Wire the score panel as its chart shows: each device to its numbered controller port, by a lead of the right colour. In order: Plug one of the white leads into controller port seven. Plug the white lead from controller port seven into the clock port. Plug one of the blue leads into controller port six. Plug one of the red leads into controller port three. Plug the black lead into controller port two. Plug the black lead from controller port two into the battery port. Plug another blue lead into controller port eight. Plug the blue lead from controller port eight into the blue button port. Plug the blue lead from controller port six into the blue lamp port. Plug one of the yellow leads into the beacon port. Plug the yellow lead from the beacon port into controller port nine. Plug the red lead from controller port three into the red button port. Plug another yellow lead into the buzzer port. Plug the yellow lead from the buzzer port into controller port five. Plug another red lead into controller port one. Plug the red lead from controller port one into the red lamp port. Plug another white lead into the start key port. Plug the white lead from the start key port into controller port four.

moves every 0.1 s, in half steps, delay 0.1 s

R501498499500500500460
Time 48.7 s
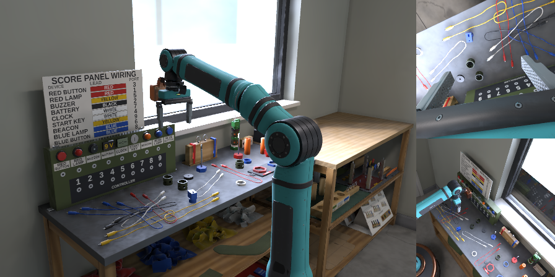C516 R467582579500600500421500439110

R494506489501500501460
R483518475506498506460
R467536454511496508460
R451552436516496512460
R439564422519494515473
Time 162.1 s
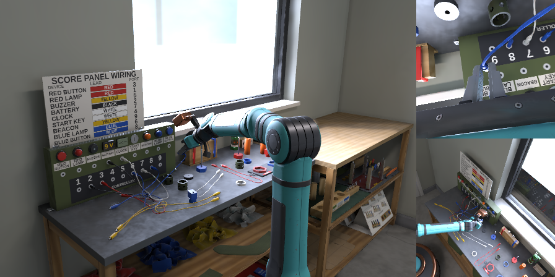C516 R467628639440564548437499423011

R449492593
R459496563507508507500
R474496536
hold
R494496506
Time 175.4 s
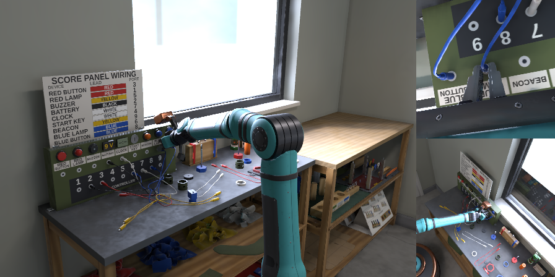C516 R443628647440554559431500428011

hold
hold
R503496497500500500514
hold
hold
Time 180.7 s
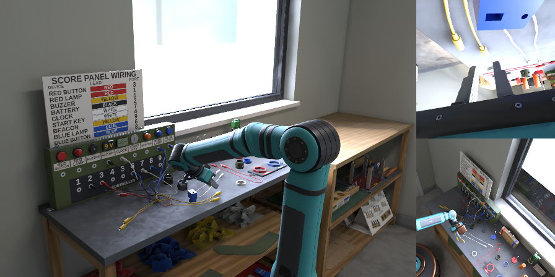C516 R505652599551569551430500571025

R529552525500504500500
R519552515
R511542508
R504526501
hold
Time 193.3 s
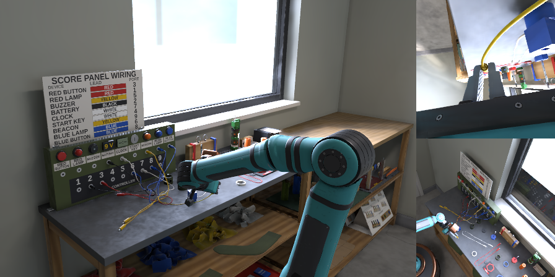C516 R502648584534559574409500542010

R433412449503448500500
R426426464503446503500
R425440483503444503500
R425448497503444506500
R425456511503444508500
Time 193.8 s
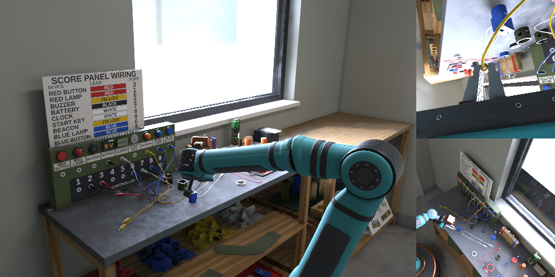C516 R491635578511557581401499513010

R427462521502442510500
R427468532503442511500
R430474541502444513500
R434480548500448514500
R443484553499452516500
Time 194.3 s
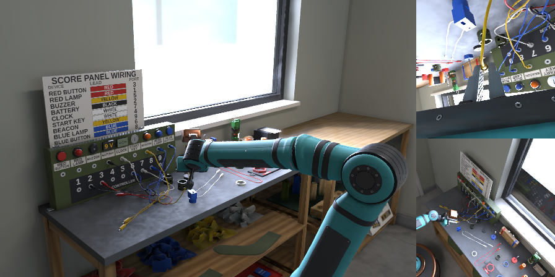C516 R476629584475557578403493475010

R454490556497458517500
R463494556499464518500
R471498556497470517500
R478500554499476516500
R484504554497480514500
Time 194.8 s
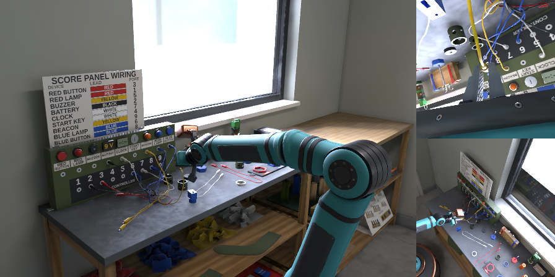C516 R468628594452555568413483453010

R488508553497482514500
R490510554496482516500
R490514557492482517500
R488518567490482521500
R487522577488480524500
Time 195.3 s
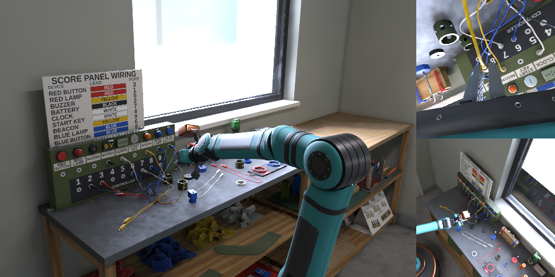C516 R466631604440553560421473444010

R487530588485480530500
R489538598481480534500
R490544605475482540500
R489548609472484543500
R473550611470490543500
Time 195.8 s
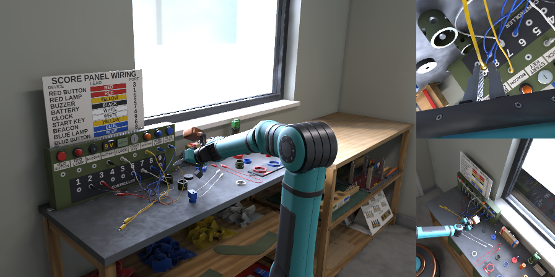C516 R464638620425547546435453441010

R452546612471494541500
R432542604476498533500
R424534593483500523500
R435526570
R450518549
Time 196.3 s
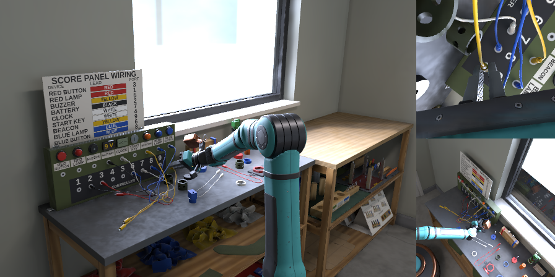C516 R453647641414535536450430449010

R471508527
hold
hold
R497498500
hold
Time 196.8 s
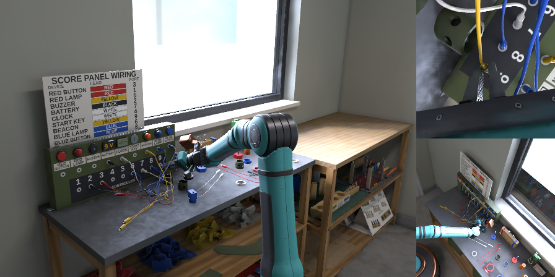C516 R449648645414534537450430449010

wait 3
R500496497
hold
hold
R492496503499500501500
R486496509
R482496513
R485496513
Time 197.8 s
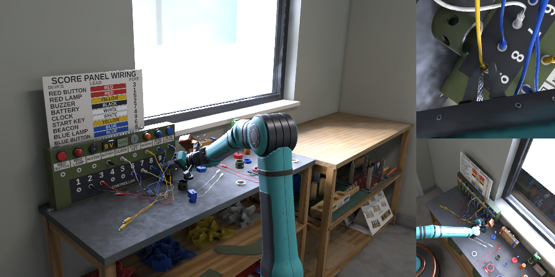C516 R448648645413534536451429449010

R493490513
R502486513
hold
R502488510
R494494506
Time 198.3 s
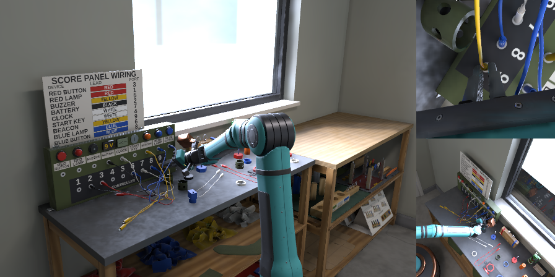C516 R447647648413535535451429450011

R487500504
R483500509
R480502512
hold
hold
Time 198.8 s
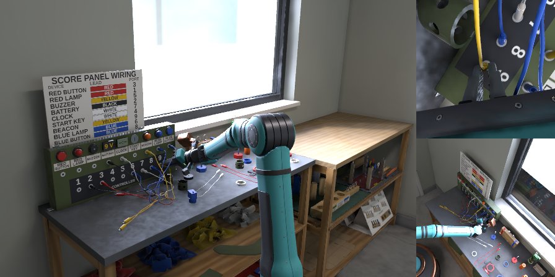C516 R446647648413535535451429450011

R490500504
R496500499
R500498494
hold
hold
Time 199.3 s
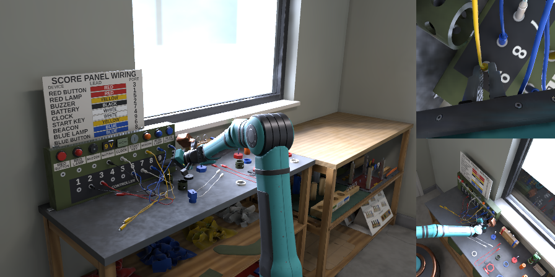C516 R445647649413534537451429450011

hold
R500498494500498500514
hold
hold
hold
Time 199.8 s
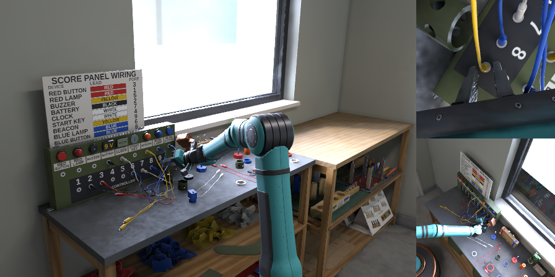C516 R445647648413534536451429450025

hold
hold
R518492481501500499500
R536488463503500497500
R561478434508500491500
R578470414514498486500
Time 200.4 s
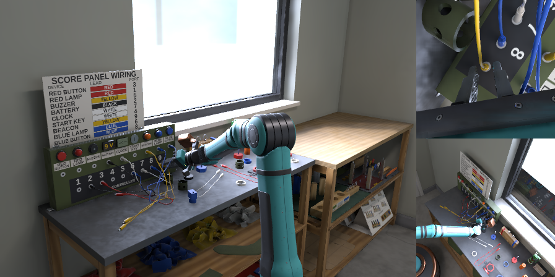C516 R448647646413534536451430449025

R588462401521496476500
R589456397525496469500
R579452398529494461500
R566450400532494458500
R554448402532494458500
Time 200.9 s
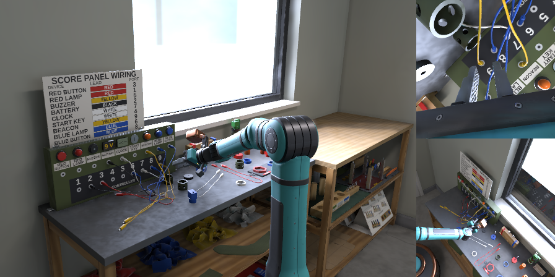C516 R463640628419543540442447439025

R542446402533492460500
R528448396533492460500
R511454388532490461500
R491466386528490466500
R476476387525488471500
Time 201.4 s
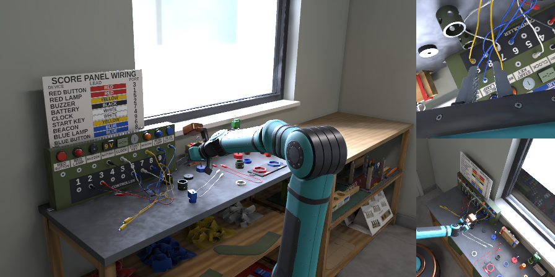C516 R469630607430554547435480427025

R462490393519488477500
R452498400515488481500
R443504409511488486500
R435512418508486489500
R425518425507486493500
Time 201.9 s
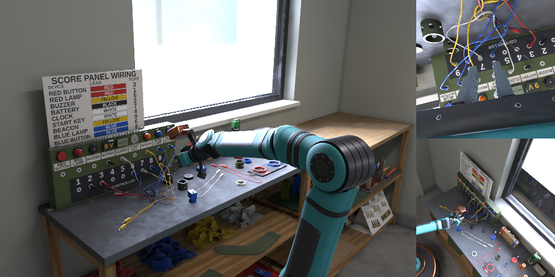C516 R460630589434558548439496421025

R414526431506484494500
R400536439504482496500
R385548449503478497500
R375560468501474499500
R373568488501468501500
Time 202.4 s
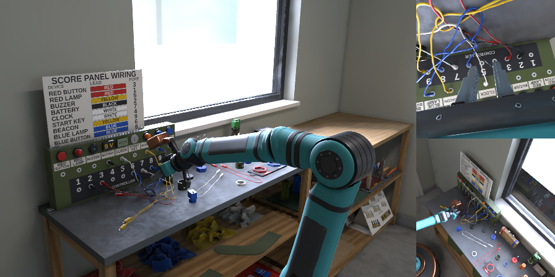C516 R442637579431559542449501414025

R381572513500462503500
R393572538500456503500
R409564562500452503500
R421556579500450503500
R435544582499452504500
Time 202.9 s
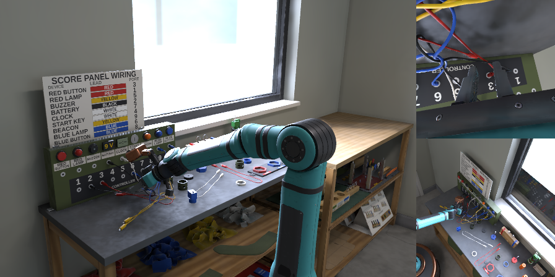C516 R423650583423559524470501405025

R447534577500456503500
R463522561500466503500
R477514544500476503500
hold
R495502511
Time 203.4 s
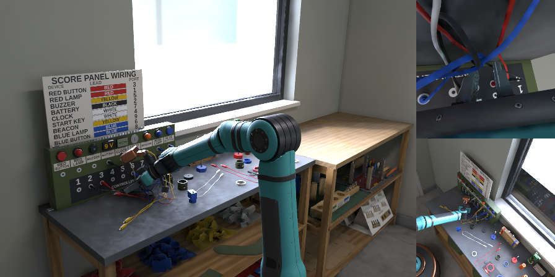C516 R414656596419558505494500400025

R497500503500496500500
hold
hold
hold
R510490501
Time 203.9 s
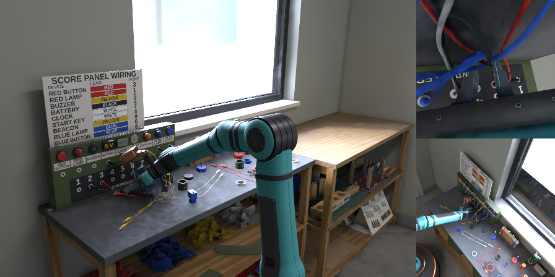C516 R414656597419558503496500400025

R518480504500500503500
R520462505
R511452505
R487460504
R462480502
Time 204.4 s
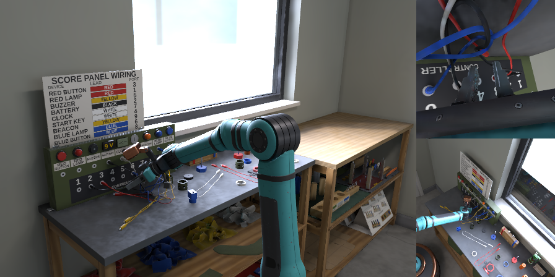C516 R416651598418557503496500400025

R452506501
R455526501
R469528500
R482524499
R492514500
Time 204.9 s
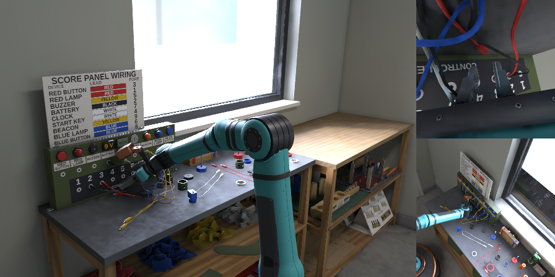C516 R408654598418557503497500400025

hold
hold
hold
R501498499
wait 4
R503498500
hold
hold
R497514500500496500500
